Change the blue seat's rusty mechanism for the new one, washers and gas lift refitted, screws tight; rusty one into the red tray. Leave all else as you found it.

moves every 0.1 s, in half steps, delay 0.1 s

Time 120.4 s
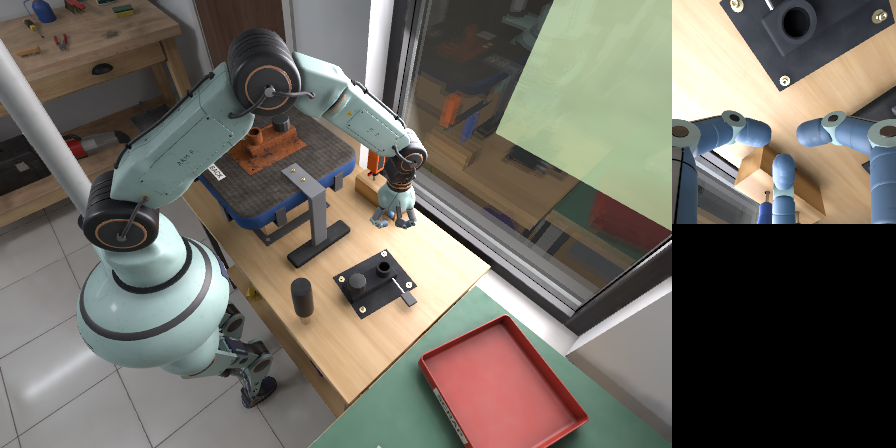C552 R536684396501600500414500552023t500480632i517510632m483510632e469572379

R500398500
R502406499
R502422501
R501454502
hold
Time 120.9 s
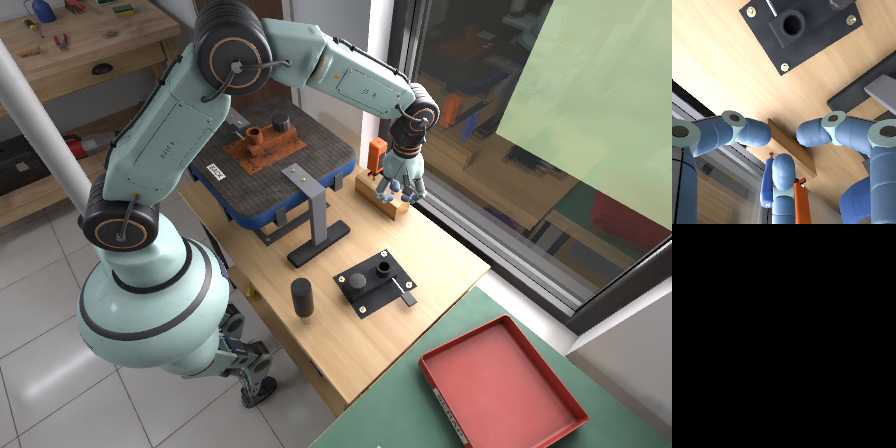C552 R536660396501600500414500552023t500480632i517510632m483510632e460561376

hold
hold
R500500500t500500501m500500501
Rt500493506i506504506m494504506
Rt500475515i523513515m477513515
Rt500455515i539522515m462522515
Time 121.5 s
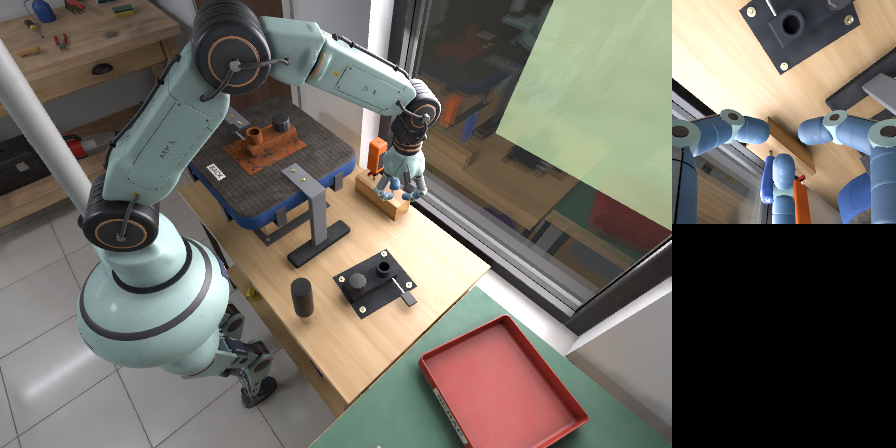C552 R535659396500600500414500552031t500476637i520512636m480512636e459560376

Rt500453508i545526507m455526507
Rt500467500i530518500m470518500
Rt500480497i518510497m482511497
Rm493504498
Ri504502499
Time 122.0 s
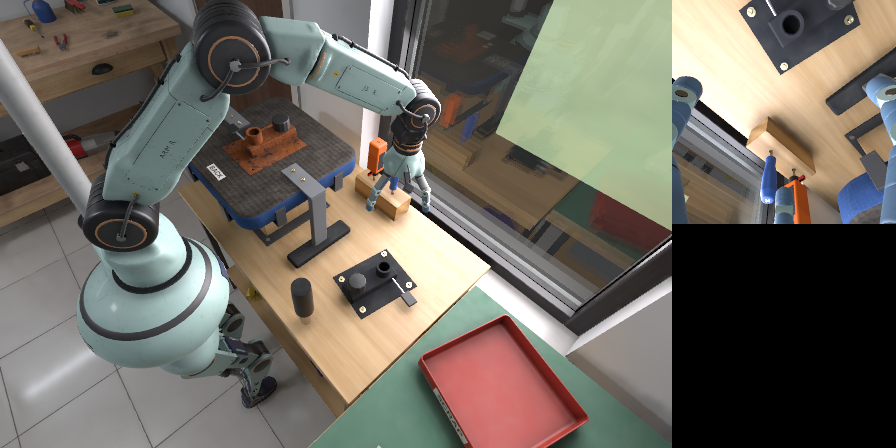C552 R536659396500600500414500552142t500420647i569540647m431540647e459560376

hold
hold
B500498500
B500493500
B501487499
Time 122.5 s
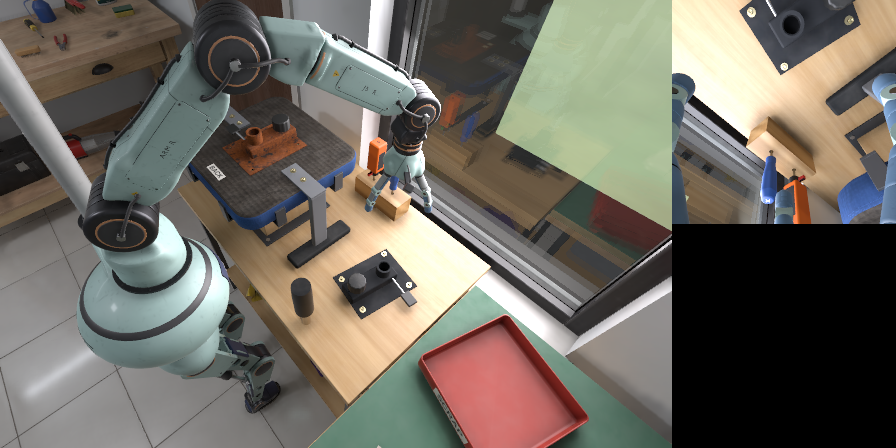C552 R536659396500600500414500552142t500418647i571541647m429541647e459560376

B501481499
B501475499
B501471499
B501468499
B501466498
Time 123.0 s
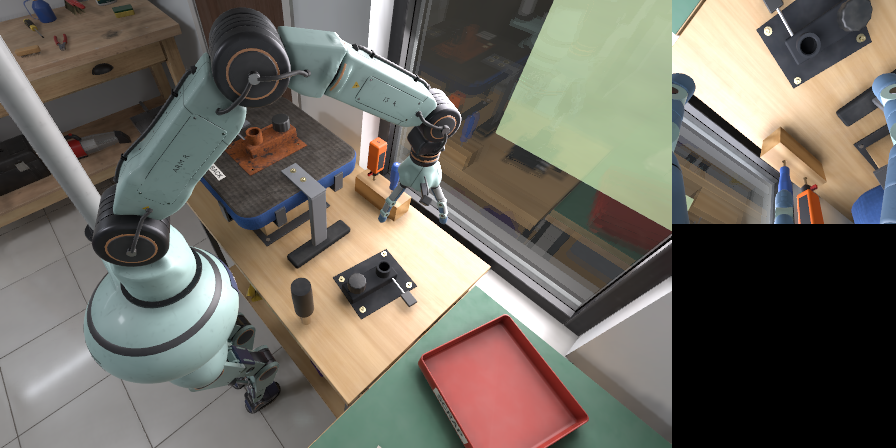C552 R544659386500600500415500552142t500418647i571541647m429541647e467560368

B502465498
B502465498
B501466499
B501467499
B501470499
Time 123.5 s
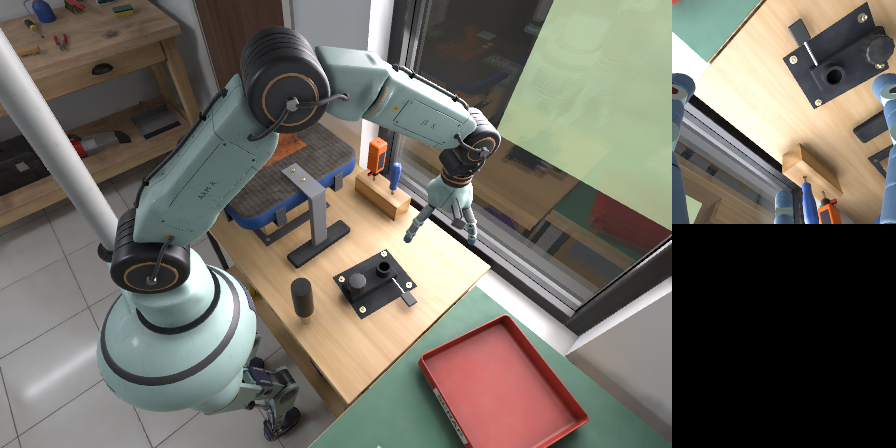C552 R558659372500600500415500552142t500418647i571541647m429541647e480560354

B501474499
B501478499
B501484499
B501490499
hold
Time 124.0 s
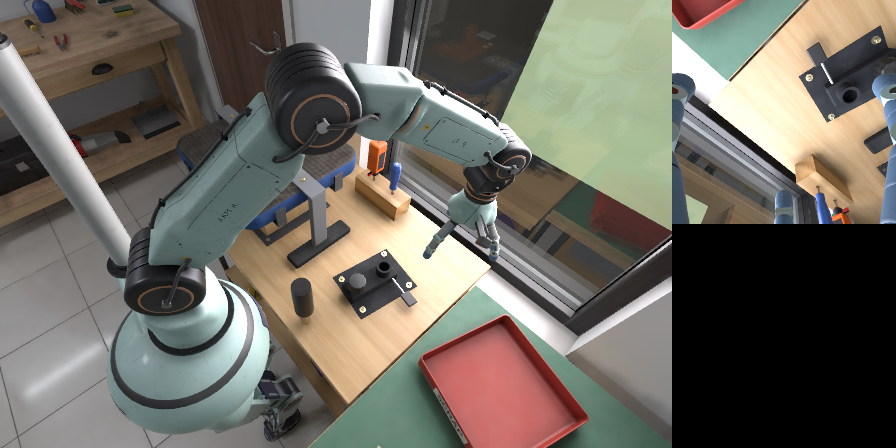C552 R566659362500600500415500553142t500418647i571541647m429541647e489560344

hold
hold
hold
hold
R473494522500524500500t500505500i496498500m504498500
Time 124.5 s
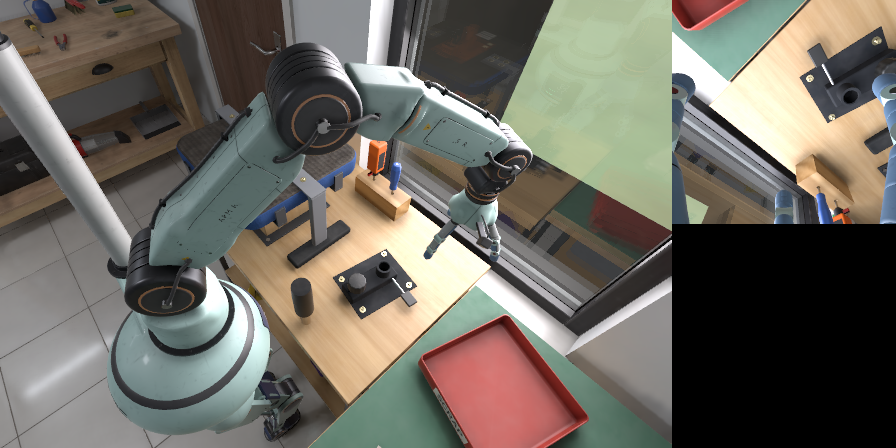C552 R566659362500600500415500553142t500418647i571541647m429541647e490560343

R443488547500550500500t500512500i489494500m510494500
R425482559500562500500t500512500m510494500
R421482560500566500500t500509500i491495500m509495500
R422482562500570500500t500506500i491494500m509495500
R422484563501570502500t500505500i490494500m510494500
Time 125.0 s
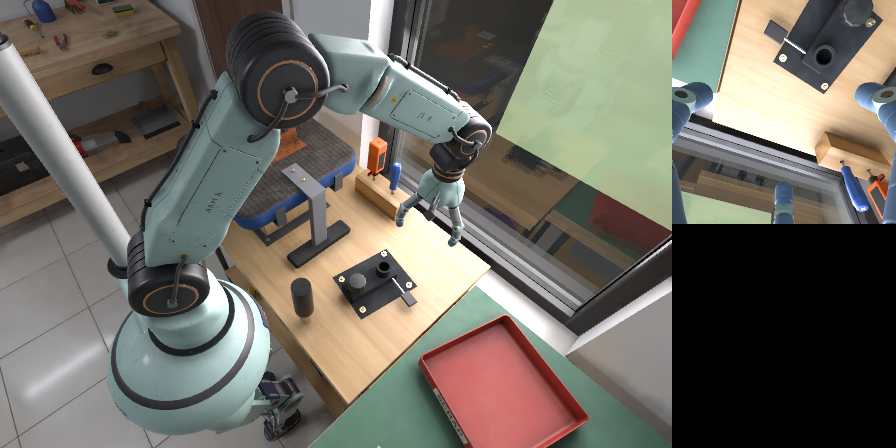C552 R550656375501600500450500587120t500432647i559534647m442534647e480553347

R422484563501568502500t500505500i490494500m509494500
R424484563499568502500t500507500i496498500m503498500
R424482563500568500500t500508500i496498500m504498500
R424484561500568500500t500508500
R422484562501568502500t500499500i494497500m506497500
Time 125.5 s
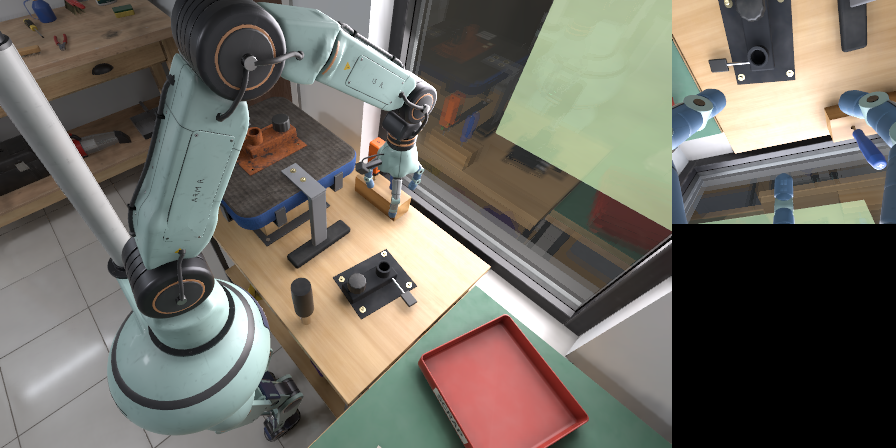C552 R529651392501600500513500599097t500442647i548528647m451528647e466547350

R424484563501568502500t500500499i499499500m501499500
R424486563501568502500t500499500i499499500m501499500
R425486565500568500500t500505500i495497500m505497500
R423484565500568500500t500503500i501501500m499501500
R422484563502568501500
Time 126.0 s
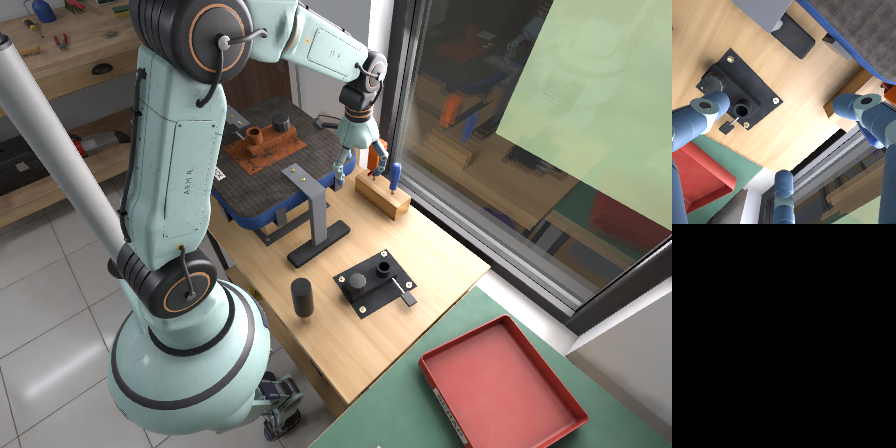C552 R508647410501600499570500572088t500445647i544525647m456525647e457544354

R424484563502568501500
R424486563500568500500
R424488563500568500500
R422490563502570501500
R424492561502568501500
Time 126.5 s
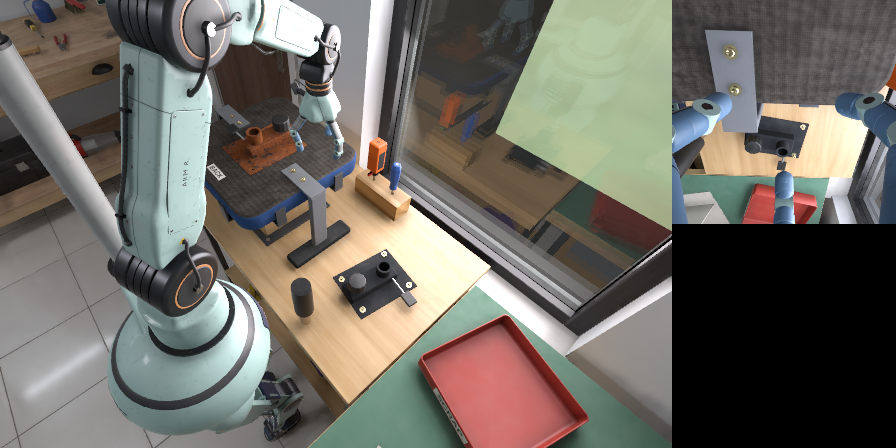C552 R487643427501600499599499515092t500446647i546527647m453527647e450543358

R422494562500568500500
R419498560500570500500
R419502558502568499500
R419504558502568499500
R424504555501564502500
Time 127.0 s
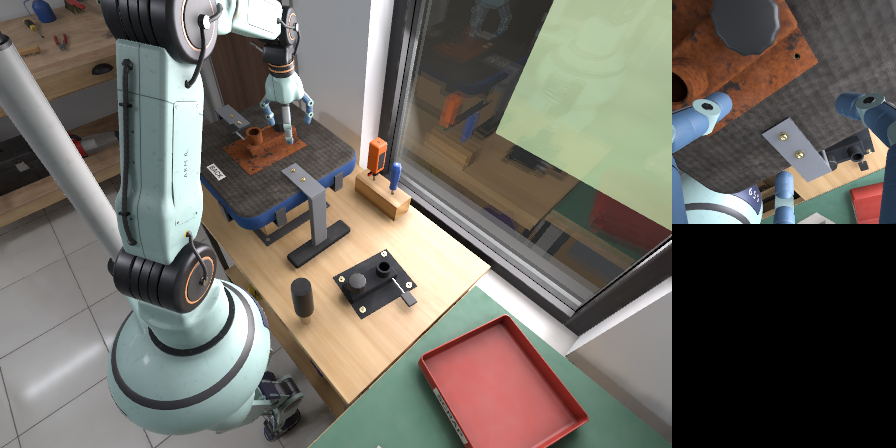C552 R465642444501600500588499452092t500446647i546527647m453527647e444545366

R438504545501552502500
R452502534502540499500
R476502517502522499500
R493500506
R500500500
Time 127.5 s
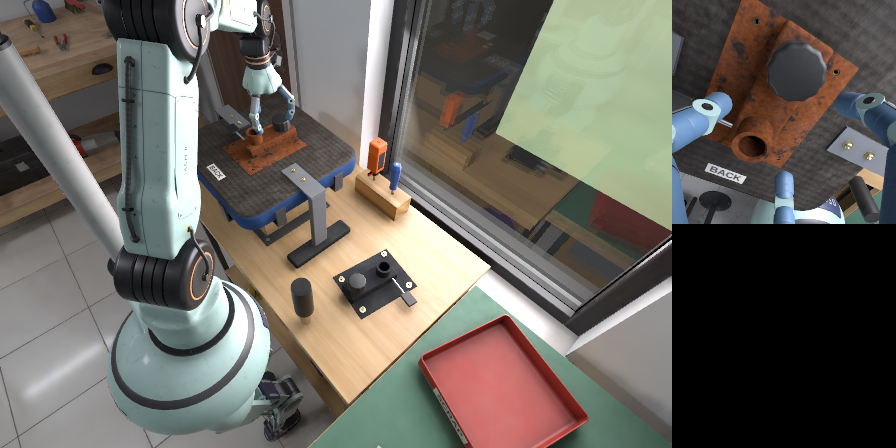C552 R452643453501600500565499424092t500446647i546527647m453527647e439549374

R500500500501500502500
R500500500
hold
R501504498
R499522496
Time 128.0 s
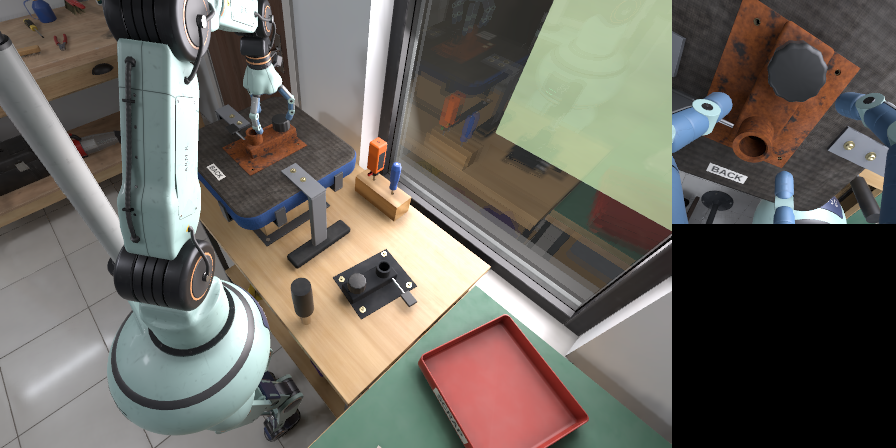C552 R452643453500600500565500424092t500446647i546527647m453527647e440549374

R498544494
R498552494
R499550496
R499546498
R500544500
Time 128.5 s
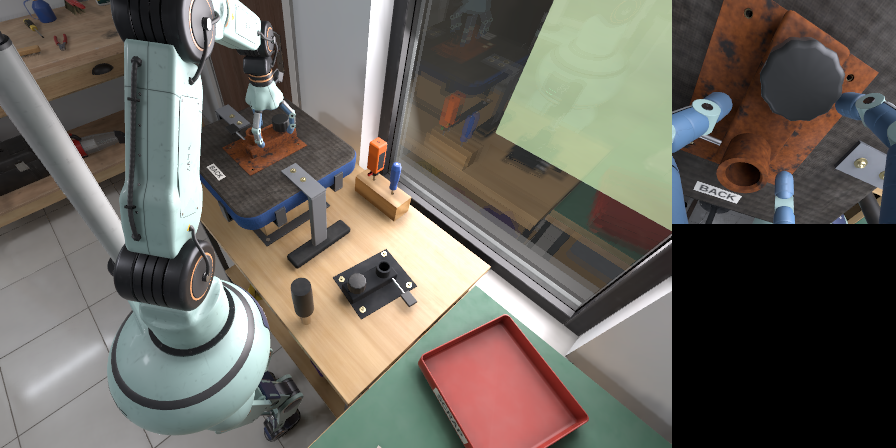C552 R452655452500600500565500424092t500446647i546527647m453527647e440551376

R500540500
R500532500
R500518500
hold
hold
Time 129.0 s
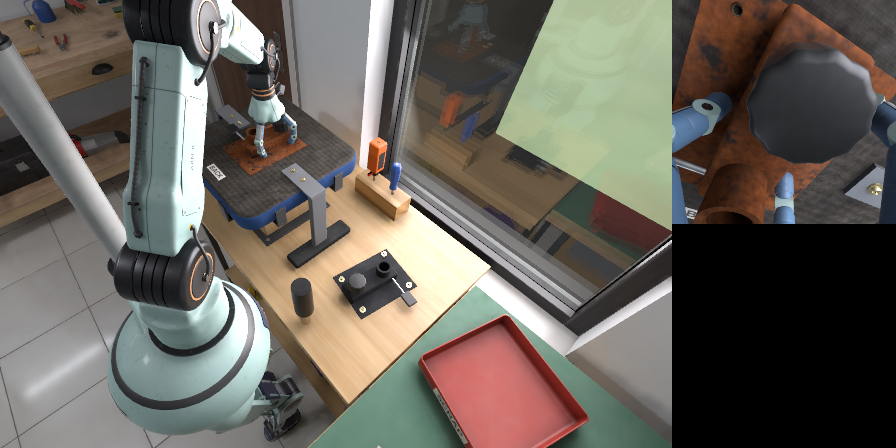C552 R452663452500600500565500424092t500446647i546527647m453527647e441553380

Rt500505500i495497500m505497500
Rt500511500i490494500m510494500
R500502500t500512500i490494500m510494500
Rt500503500i490494500m510494500
Rt500502499i498499499m502498499
Rt500513497i487492496m513492496
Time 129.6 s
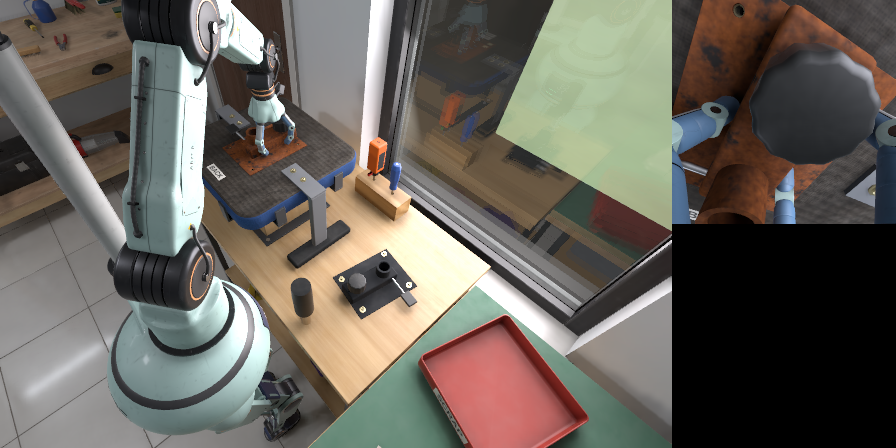C552 R452663452500600500565500424072t500452647i536521647m464521647e441553380

Rt500526494i476485491m524485491
Rt500531491i472482487m529482487
Rt500531491i481482490m520482490
Rt500538488i487479492m513479492
Rt500534490i492478494m507479494
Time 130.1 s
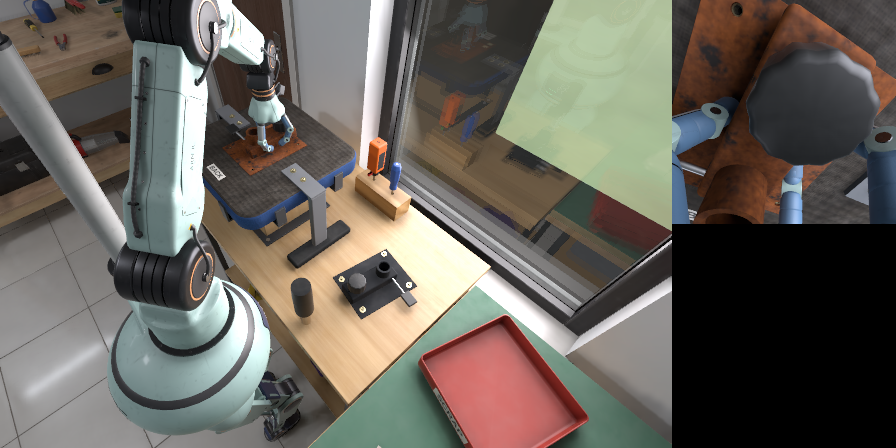C552 R452663452500600500565501424050t500453646i518519642m482519642e441553380

Rm507478494
Ri493477493m506477493
hold
R499500498t500535490i495476493m504476493
R501500498
Ri497476494m502476494
R501500498
Ri498476494m500476494
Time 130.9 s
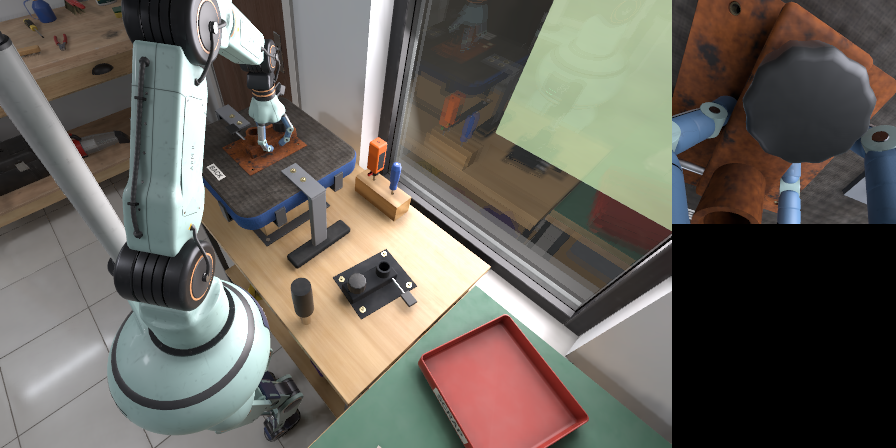C552 R452663452500600500565500424050t500452646i518517643m482517643e441553380

Ri499476494m499476495
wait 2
R500490500
R499476498
R501454498500498500500
R508436492502494499500
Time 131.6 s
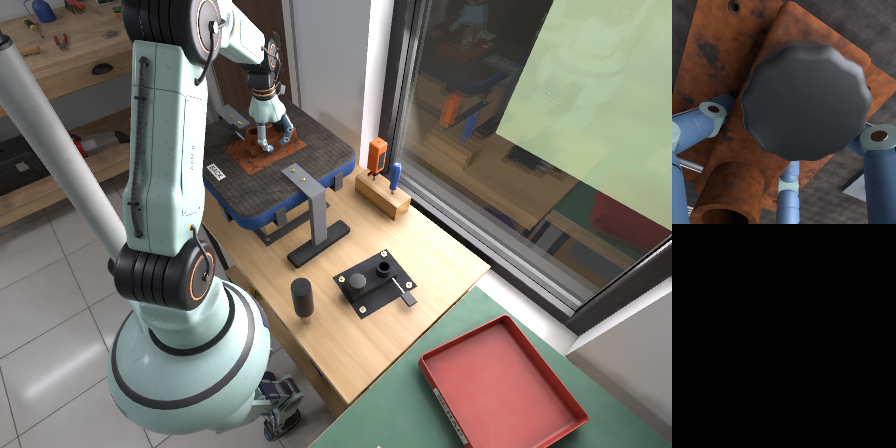C552 R452662452500600500565500424050t500451647i519516643m481516644e441553379

R530436467502480499500
R555454439501466502500t500538489i500477494
R569474420501458502500
R572486417501456502500
R570488418500454500500
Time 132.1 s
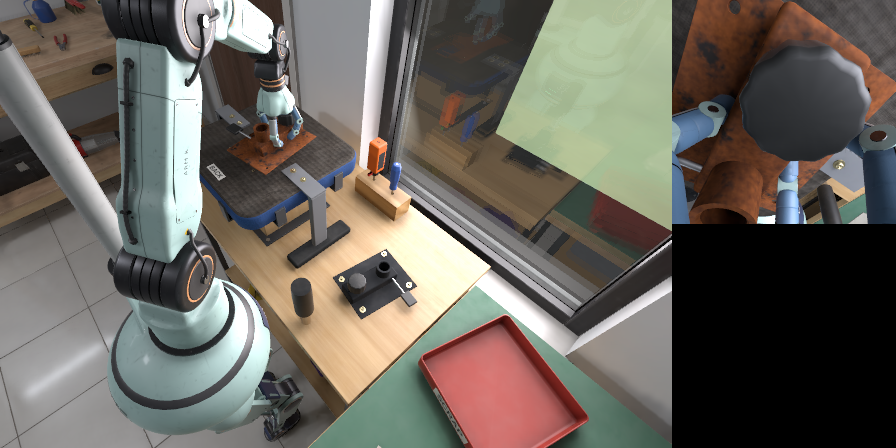C552 R462651440500600500581500441050t500450647i518516643m481515644e443546367

R570486418500454500500
R570486418501454502500
R572488417501454502500
R570490418500454500500
R571492420498454501500
